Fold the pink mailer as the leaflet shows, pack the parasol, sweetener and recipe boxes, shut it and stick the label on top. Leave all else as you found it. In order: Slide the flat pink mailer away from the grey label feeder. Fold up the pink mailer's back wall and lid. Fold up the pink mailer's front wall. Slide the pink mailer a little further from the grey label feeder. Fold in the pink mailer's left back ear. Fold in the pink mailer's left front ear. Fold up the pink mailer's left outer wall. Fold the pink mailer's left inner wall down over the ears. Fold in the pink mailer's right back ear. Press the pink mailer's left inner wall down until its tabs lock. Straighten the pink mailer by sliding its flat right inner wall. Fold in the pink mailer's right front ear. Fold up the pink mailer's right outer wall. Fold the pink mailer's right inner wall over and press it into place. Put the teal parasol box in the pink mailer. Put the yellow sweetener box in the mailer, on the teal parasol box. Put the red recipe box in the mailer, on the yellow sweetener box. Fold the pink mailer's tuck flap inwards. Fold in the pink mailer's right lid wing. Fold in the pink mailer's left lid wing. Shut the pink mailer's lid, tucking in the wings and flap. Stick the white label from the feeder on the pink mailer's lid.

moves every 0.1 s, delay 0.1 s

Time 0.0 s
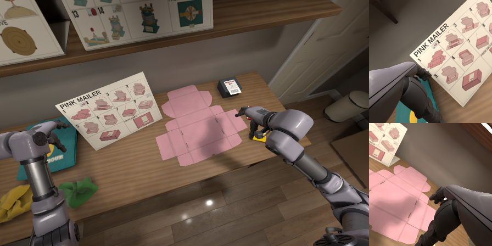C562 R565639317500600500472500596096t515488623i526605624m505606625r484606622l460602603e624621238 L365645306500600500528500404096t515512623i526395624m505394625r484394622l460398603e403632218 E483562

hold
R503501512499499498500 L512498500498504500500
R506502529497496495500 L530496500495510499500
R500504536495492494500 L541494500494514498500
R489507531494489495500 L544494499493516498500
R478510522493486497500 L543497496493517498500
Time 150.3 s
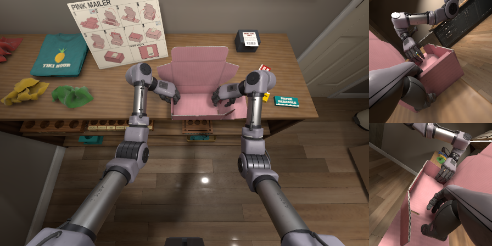C568 R544657335495600501401494516039t515519624i523573625m505574625r487575621l465580610e560633258 L481661341519598498402519508003t515460622i522441624m505442623r488442621l470441608e452624267 E500569

Rl500498500
Rl500498500
Rl500498500
Rl500498500
hold
Rl500499500
R500500499
Lt503480491r499502499
R500490499
R500472499
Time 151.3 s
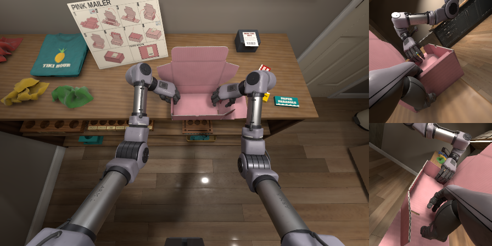C568 R544657335494600501401494516044t515517624i523576625m505577625r487576621l466577609e560633258 L481661341519598498402519508003t515460622i522441624m505442623r488442621l469441609e452624267 E500569

R496459497500500502500
R490458494498500507500
R484462492497501512500
R481467491497502514500
R484477492498501512500
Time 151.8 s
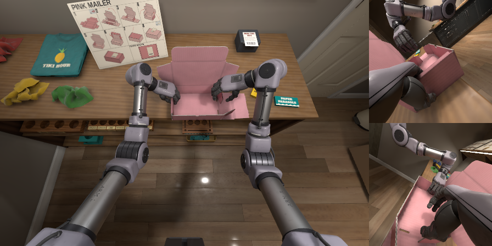C568 R539637332484599499403484517044t515517624i523576625m505577625r487576621l466577609e562630261 L481661341519598498402519508003t515460622i522441624m505442623r488442621l469441609e452624267 E500569

R492489496
R498498499499500503500
hold
hold
Rt505502500i500504500
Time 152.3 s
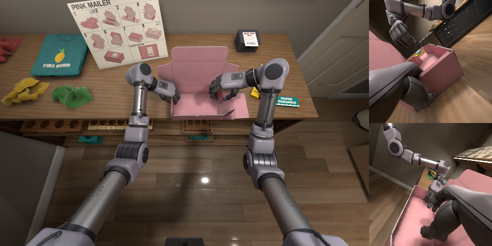C568 R535633331475597498405476518044t515517624i523576625m505577625r487576621l466577609e564630260 L481661341519598498402519508003t515460622i522441624m505442623r488442621l469441609e452624267 E500569

Rt529517498i502520499m500512502r500505501l500501500
Rt549538486i504541491m500539500r498520501l498509499
Rt546557468i506553479m500558489r496540495l494525492
Rt517564457i505544474m500558476r495554481l492535483
Rt487552464i503522483m500536478r496540481l494529483
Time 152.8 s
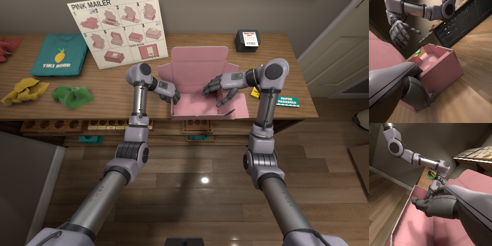C568 R535633331475597498405476518048t571564603i528627612m505627621r484608620l462595605e564630260 L481661341519598498402519508003t515460622i522441624m505442623r488442621l469441609e452624267 E500569

Rt483528481i501509491m500516487l496519485 Lt502480492i499514494m500513493r499502500
Rt492507496i500500501m500503497
Rt498493505i497478518m500478515r501492506l499502497
Rt495479511i494445530m500430520r504456517l504484511
Rt485466511i492424523m500402486r508414497l512442513 Lt502480491r499503499
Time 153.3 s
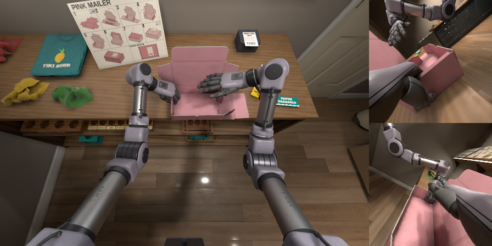C568 R535633331475597498405476518019t557598579i528628612m505637615r481632609l456619588e564630260 L481661341519598498402519508003t515460622i522441624m505442623r488442621l469441609e452624267 E500569

Rt473457503i493431506m500422457r507417459l516422483
Rt471463497m500465457r503453447l512441460
Rt481478494l504477463
Rt489489494i500497499m500498493r500499489l500497484
Rt492497495m500500495l500500495
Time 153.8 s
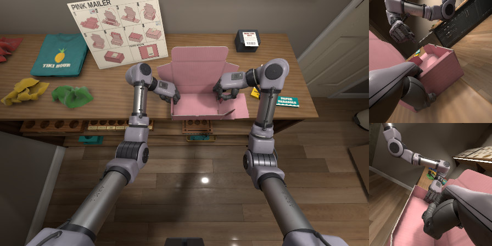C568 R535633331475597498405476518000t530548586i520544623m505543578r489540568l473537563e564630260 L481661341519598498402519508003t515460622i522441624m505442623r488442621l469441609e452624267 E500569

R489500499501498502500t494498497i500501500
R470500498502495507500t499499498i500499500
R454501497502493510500t499499498
R449501497502492511500
R449500497503492512500
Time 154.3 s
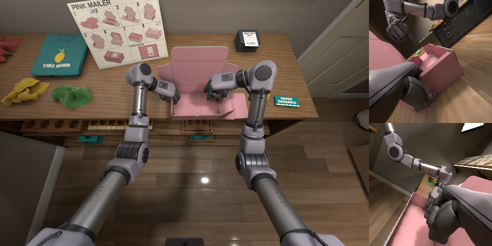C568 R521633330466594498407466511000t522544580i520547625m505544574r489540566l473537560e557631260 L481661341519598498402519508003t515460622i522441624m505442623r488442621l469441609e452624267 E500569

R450500497503492512500
R451502496503493510500
R451505496502494508500
R453512496501496506500
R457521496500497504500
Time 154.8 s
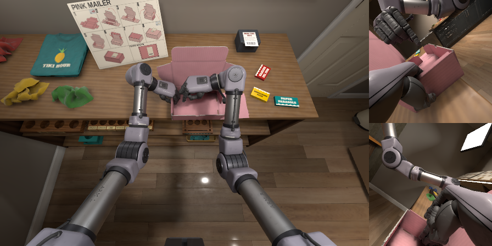C568 R495634328450586496414450497000t521544580i520547624m505544574r489540566l473537560e539631259 L481661341519598498402519508003t515460622i522441624m505442623r488442621l469441609e452624267 E500569

R467523496
R484517497
R497511499
R502509500
R501507500
